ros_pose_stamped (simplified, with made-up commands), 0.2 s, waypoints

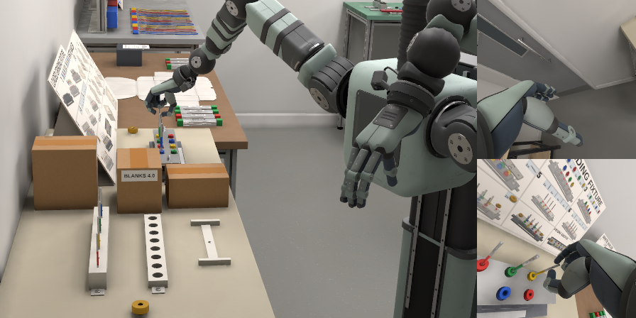R 259 -733 109, 8 -10 -99, 62 -77 13, 7, tips 14 25 90, 15 53 92, 6 36 61, -8 34 55. L 470 380 330, 0 0 -100, -97 -23 0, 81, tips 13 10 103, 18 -89 104, 3 -89 105, -11 -90 102. Base. Camera 1155 1148 718, -49 -80 -33, -86 51 4
right_pose: {position: {x: 0.2590, y: -0.7332, z: 0.1092}, orientation: {x: 0.941, y: 0.333, z: 0.021, w: 0.061}}
right_gripper: {position: 0.0070}
right_thumb: {thumb_x: 0.0143, thumb_y: 0.0249, thumb_z: 0.0904}
right_index: {index_x: 0.0149, index_y: 0.0527, index_z: 0.0918}
right_middle: {middle_x: 0.0057, middle_y: 0.0363, middle_z: 0.0612}
right_ring: {ring_x: -0.0082, ring_y: 0.0338, ring_z: 0.0546}
left_pose: {position: {x: 0.4700, y: 0.3803, z: 0.3302}, orientation: {x: 0.784, y: -0.621, z: -0.001, w: 0.002}}
left_gripper: {position: 0.0806}
left_thumb: {thumb_x: 0.0126, thumb_y: 0.0103, thumb_z: 0.1033}
left_index: {index_x: 0.0177, index_y: -0.0890, index_z: 0.1043}
left_middle: {middle_x: 0.0034, middle_y: -0.0895, middle_z: 0.1053}
left_ring: {ring_x: -0.0106, ring_y: -0.0901, ring_z: 0.1021}
base: {forward: 0.0000, left: 0.0000, turn_left: 0.000}

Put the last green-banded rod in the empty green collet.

right_pose: {position: {x: 0.2595, y: -0.7329, z: 0.1103}, orientation: {x: 0.941, y: 0.333, z: 0.021, w: 0.062}}
right_gripper: {position: 0.0067}
right_thumb: {thumb_x: 0.0143, thumb_y: 0.0255, thumb_z: 0.0904}
right_index: {index_x: 0.0149, index_y: 0.0529, index_z: 0.0918}
right_middle: {middle_x: 0.0057, middle_y: 0.0363, middle_z: 0.0621}
right_ring: {ring_x: -0.0082, ring_y: 0.0338, ring_z: 0.0555}
left_pose: {position: {x: 0.4701, y: 0.3802, z: 0.3302}, orientation: {x: 0.784, y: -0.621, z: -0.001, w: 0.003}}
